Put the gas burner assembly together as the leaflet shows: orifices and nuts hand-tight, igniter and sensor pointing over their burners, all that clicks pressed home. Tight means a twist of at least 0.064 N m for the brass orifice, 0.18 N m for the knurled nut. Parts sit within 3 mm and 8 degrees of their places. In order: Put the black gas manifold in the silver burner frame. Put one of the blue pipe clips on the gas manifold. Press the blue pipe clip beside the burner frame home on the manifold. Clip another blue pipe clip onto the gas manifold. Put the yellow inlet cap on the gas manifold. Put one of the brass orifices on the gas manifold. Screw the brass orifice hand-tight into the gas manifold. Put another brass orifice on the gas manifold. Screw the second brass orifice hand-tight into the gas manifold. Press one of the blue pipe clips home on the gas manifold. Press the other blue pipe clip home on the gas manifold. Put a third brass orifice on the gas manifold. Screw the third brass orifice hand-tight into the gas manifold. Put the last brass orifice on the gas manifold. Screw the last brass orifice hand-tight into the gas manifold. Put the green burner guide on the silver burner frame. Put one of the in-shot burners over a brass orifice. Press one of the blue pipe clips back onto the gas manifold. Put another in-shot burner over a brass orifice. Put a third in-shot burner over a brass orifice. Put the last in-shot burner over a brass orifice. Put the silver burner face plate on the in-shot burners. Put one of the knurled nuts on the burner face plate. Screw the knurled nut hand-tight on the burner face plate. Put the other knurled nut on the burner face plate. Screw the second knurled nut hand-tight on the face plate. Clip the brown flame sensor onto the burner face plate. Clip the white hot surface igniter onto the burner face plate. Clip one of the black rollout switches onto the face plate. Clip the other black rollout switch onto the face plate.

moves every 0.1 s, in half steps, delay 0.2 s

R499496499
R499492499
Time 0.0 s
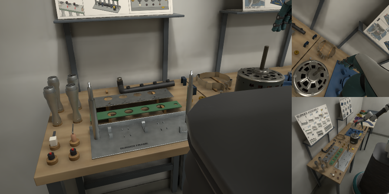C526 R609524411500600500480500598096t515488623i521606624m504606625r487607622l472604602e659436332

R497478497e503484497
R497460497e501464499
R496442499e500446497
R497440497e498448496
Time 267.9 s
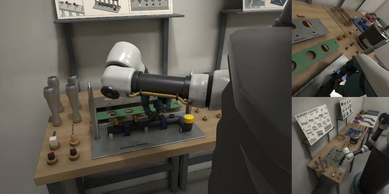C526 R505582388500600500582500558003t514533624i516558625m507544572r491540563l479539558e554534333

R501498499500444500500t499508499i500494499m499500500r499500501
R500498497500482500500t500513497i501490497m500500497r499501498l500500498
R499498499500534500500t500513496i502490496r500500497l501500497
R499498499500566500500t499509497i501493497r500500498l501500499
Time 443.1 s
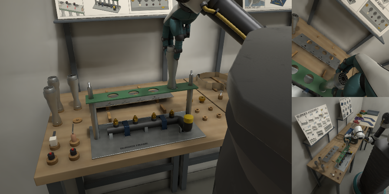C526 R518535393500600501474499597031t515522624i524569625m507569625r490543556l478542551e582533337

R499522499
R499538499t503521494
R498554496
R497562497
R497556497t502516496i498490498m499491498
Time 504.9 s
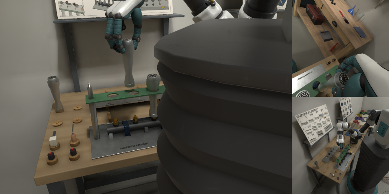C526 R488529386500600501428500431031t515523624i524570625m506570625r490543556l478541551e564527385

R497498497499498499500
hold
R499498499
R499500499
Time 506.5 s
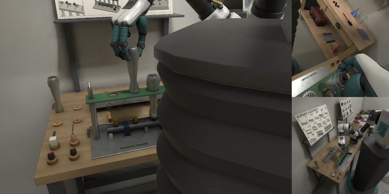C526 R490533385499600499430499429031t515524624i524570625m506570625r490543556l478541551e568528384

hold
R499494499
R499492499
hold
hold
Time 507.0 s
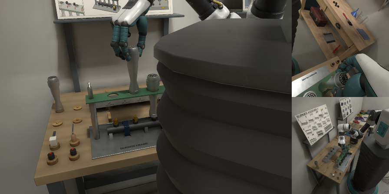C526 R490533385500600499430499429031t515524624i524570625m506570625r490543556l478541551e568528384

Rt503520494i498489497
hold
hold
hold
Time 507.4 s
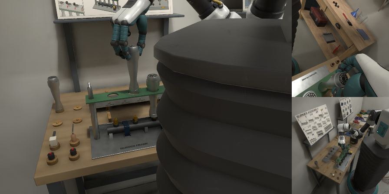C526 R490532385499600499430499429031t515523624i524570625m506570625r490543556l478541551e568527385

hold
R497498497
R494498497
Rt501520495
hold
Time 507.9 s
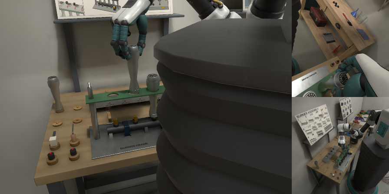C526 R490532385499600499430499429031t516523624i524570625m506570625r490543556l478541551e568527385

hold
hold
R503498497500500503500
hold
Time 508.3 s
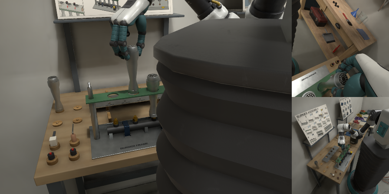C526 R490533385500600499430499429031t516523624i524569625m506570625r490543556l478541551e567528384

R503502497
R500504497499502501500
R498506496
R499506499500500500500
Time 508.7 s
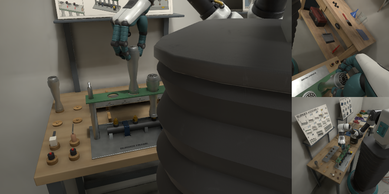C526 R490533385498600499430498429031t516523624i524569625m506570625r490543556l478541551e569527385

R497506497
R499506499t500521495
R498504496
R499504499
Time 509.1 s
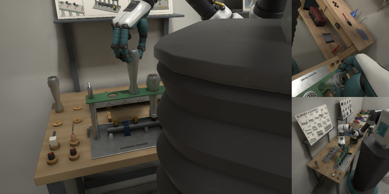C526 R490535385498600499430498429031t516523624i524569625m506570625r490543556l478541551e570527384

R499506499
R499506499
hold
hold
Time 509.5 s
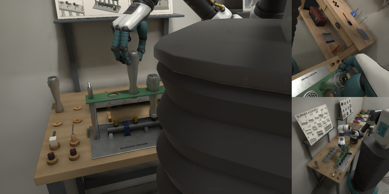C526 R490536385498600499430498429031t515523624i524569625m506570625r490543556l478541551e570528383

hold
R498510496
R498522496
R500534497
R499538499
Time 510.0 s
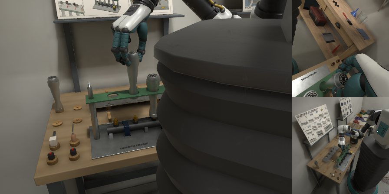C526 R490537385498600499430498429031t515523624i524569625m506570625r490543556l478541551e570528382

R499542499
R497542497
R499534499
R500526497
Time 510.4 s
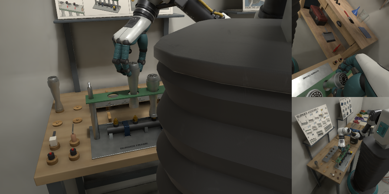C526 R490545385498600499430498429031t515523624i524569625m506570625r490543556l478541551e571530377

R500514497
R499504499
hold
hold
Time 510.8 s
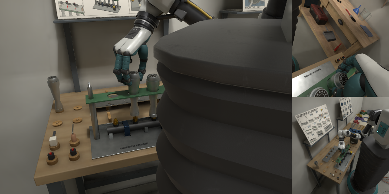C526 R490551385498600499430498429031t515523624i524569625m506570625r490543556l478541551e572532373

hold
R497500497
R497504497
R498508496
R500508497
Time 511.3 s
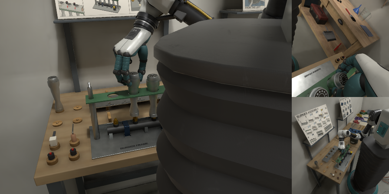C526 R490551385498600499430498429031t515523624i524569625m506570625r490543556l478541551e572532373

R499508499
R499504499
hold
R499500499
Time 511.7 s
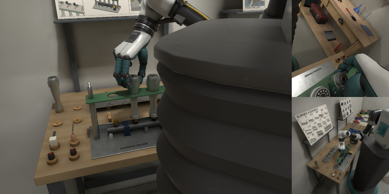C526 R490554385498600499430498429031t515523624i524569625m506570625r490543556l478541551e572532372

hold
R499500499
hold
R500500497
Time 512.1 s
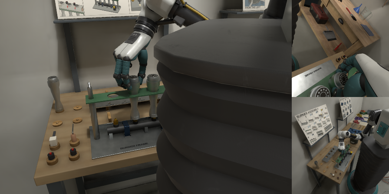C526 R490554385498600499430498429031t515523624i524569625m506570625r490543556l478541551e572532371

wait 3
Rt501511498i499495499m500495498
Rt501500500i500499500m500499500
Rt500498500i500502500m500502500
Rt500496500i500504500m500504500
Rt500492500i500509500m500509500r500499502l500499502
Rr500497503l500499504
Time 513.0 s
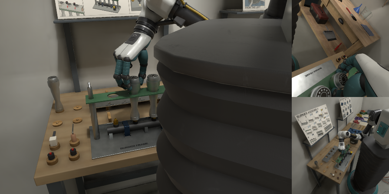C526 R490554385498600499430498429034t515521625i524570625m506571625r490543556l478541551e572532371

Rt500496500r500499505l500499503
Rm500501500r500499503l501498503
Rr500500502l501498503
Rr500500502l501499503
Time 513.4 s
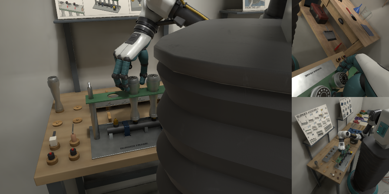C526 R490554385498600499430498429050t515514625i524579625m506579625r490541559l478540555e572532371

Rr500500502
Rr500500502l500500502
Rr500500502
Rt500501500r500500502
Rr500500502
R499496499
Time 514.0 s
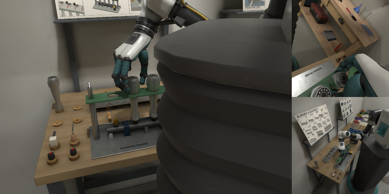C526 R490554385498600499430498429050t515514625i524579625m506579625r490541564l478538559e572532371

R499484499
R496470499500502500500
R486462506500506500500
R471466519500512500500
R447480535500524500500
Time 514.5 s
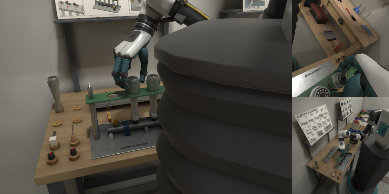C526 R490552385498600499429498429050t515514625i524579625m506579625r490541565l478538559e572532372

R425498550500534500500t500499500
R411508556500540500500
R405508553501540499500i499501500m500501500
R401504549501542499500
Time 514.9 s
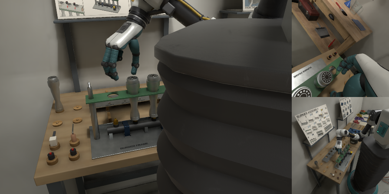C526 R481548391498600499420497440050t515514625i524579625m506579625r490541565l478538559e563532374

R396500545501542499500t500499500i500501500
R393496542503542500500
R389496538503540500500i500501500m500501500
R392498535503540500500
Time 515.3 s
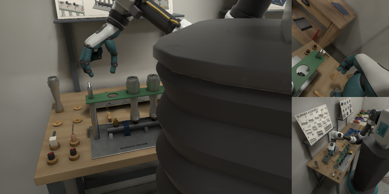C526 R463550402499600499407498464051t515514625i523580625m506580625r490541565l478538559e545530371

R393500536501542501500
R399504536501542501500
R403508538503542500500
R408514539503540500500
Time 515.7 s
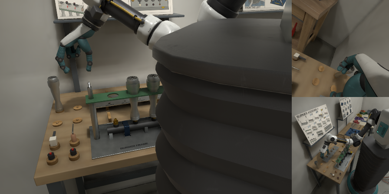C526 R441550409499600499400499490053t515513625i523581625m506581625r490541565l478538559e526524369

R413518539503540500500
R426520534501536501500
R441518527501528501500
R466510515503518503500
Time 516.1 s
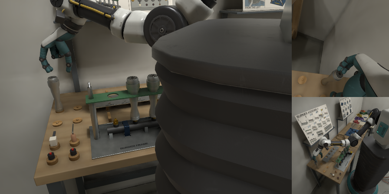C526 R425552416500600499401500514053t515513625i523581625m506581625r490541566l478538559e512513370

hold
R501498499
hold
hold
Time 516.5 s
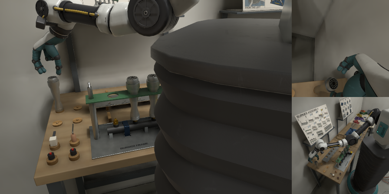C526 R415556421499600499405500531053t515513625i523581625m506581625r490541566l478538559e505507371

hold
hold
R501496499
hold
hold
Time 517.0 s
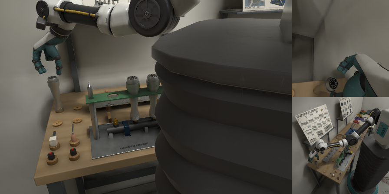C526 R415556422499600500405499531053t515513625i523581625m506581625r490541566l478538559e505507371

hold
R504524496500500497500
R506548494
R506552494
R503534497
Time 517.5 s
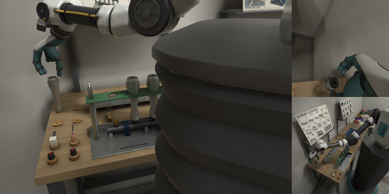C526 R416557422499600500405499531053t515513625i523581625m506581625r490541566l478538559e505507371

R501518499
R503510497
hold
R501500496
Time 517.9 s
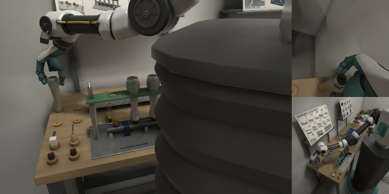C526 R416566421500600500405500531053t515513625i523581625m506581625r490541566l478538559e505506372

hold
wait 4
R503494497
hold
hold
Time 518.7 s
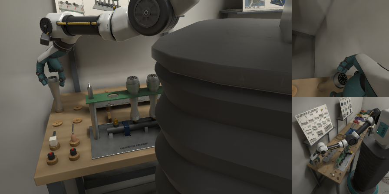C526 R416566421500600500405500531053t515513625i523581625m506581625r490541566l478538559e505506372

hold
R500496497t500501500i500499500m500499500
R499496499t500505500i500495500m500495500
hold
R500496497t500505500i500495500m500495500
Rt500504500i500495500m500495500
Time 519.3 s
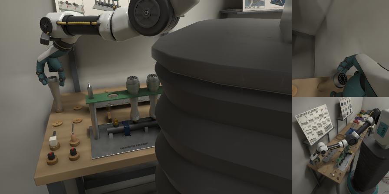C526 R416566421500600500405500531050t515514625i523579625m506579625r490541566l478538559e505506372

Rt500504500i500495500m500495500
Rt500504500i500495500m500495500
Rt500505500i500495500m500495500
Rt499500500i500499500m500495500
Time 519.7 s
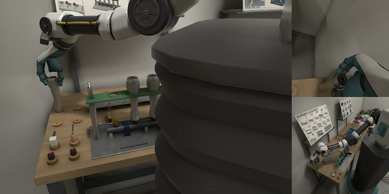C526 R416566421500600500405500531037t515520625i523572625m506573625r490541566l478538559e505506372

Rt500504499i500498499m500498499
Rt501513497i499494499m500496498r500500499l501501499
Rt502521495i499491498m500493497r500500497l501501497
Rt501516497i499492499m500493498
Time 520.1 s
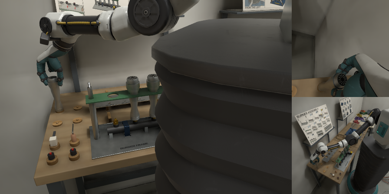C526 R416566421500600500405500531034t515520625i524570625m506569626r490541566l478538559e505506372

Rt501516497i499492498m499492498r500500497l501500497
Ri499491498r500500497
R501488499t501517496l500500498
R501474499m500492497r500500497l500500498
